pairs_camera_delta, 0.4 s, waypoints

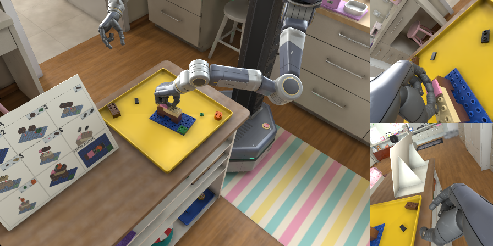R -282 -324 1243, 43 91 0, -84 40 -36, 23, tips 15 20 125, 15 73 125, 7 44 74, -10 41 66, -22 39 59. L -72 -63 1157, -14 74 66, 86 42 -30, 0, tips 18 -39 104, 20 -50 104, 6 -44 66, -10 -42 59, -21 -41 54. Base. Camera 916, 3 -64 -77

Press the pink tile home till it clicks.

R: position x=-1 y=+1 z=+0 rotation rx=+0.0 ry=+0.0 rz=+0.0 grip=+1 thumb thumb_x=+0 thumb_y=+0 thumb_z=+0 index index_x=+0 index_y=+0 index_z=+0 middle middle_x=+0 middle_y=+0 middle_z=+0 ring ring_x=+0 ring_y=+0 ring_z=+0 little little_x=+0 little_y=+0 little_z=+0 | L: position x=+9 y=-6 z=-12 rotation rx=+1.0 ry=-0.2 rz=-3.0 thumb thumb_x=+1 thumb_y=-10 thumb_z=-4 index index_x=+1 index_y=+7 index_z=-2 middle middle_x=+0 middle_y=+0 middle_z=+2 ring ring_x=+0 ring_y=+0 ring_z=+2 little little_x=+1 little_y=+1 little_z=+1 | base forward=+0 left=+0 turn_left=+0.0
